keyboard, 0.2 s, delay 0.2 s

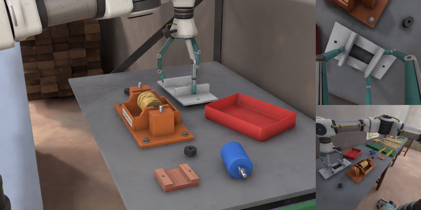R 72 457 1301, -1 100 0, -32 0 95, 118, tips 0 -84 198, 50 27 199, -47 28 200. Camera 1297, -1 38 92, 100 2 0

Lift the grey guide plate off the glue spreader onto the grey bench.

> f1 x15
